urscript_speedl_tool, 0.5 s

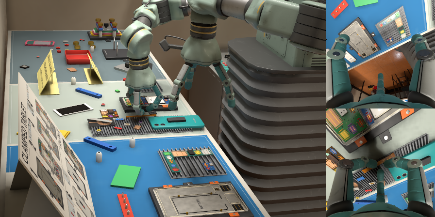R -22 669 1543, 12 99 4, 71 -6 -71, 18, tips 0 -17 132, 14 8 133, -15 8 133. L 109 475 1203, 0 100 0, -22 0 97, 142, tips 0 82 147, 71 -41 147, -71 -41 147. Base. Camera 696, 2 39 92, 100 -6 0

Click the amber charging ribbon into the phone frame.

speedl(in_tool([-0.002, 0.000, 0.016, 0.00, 0.00, 0.00]), a=5) # right
rq_move(226) # right
set_thumb([0.000, 0.004, 0.000]) # right
set_index([-0.005, -0.002, 0.001]) # right
set_middle([0.004, -0.002, 0.001]) # right
speedl(in_tool([0.000, 0.000, 0.000, 0.00, 0.00, 0.00]), a=5) # left
rq_move(0) # left
set_thumb([0.000, 0.000, 0.000]) # left
set_index([0.000, 0.000, 0.000]) # left
set_middle([0.000, 0.000, 0.000]) # left
set_base([0.000, 0.000, 0.000])
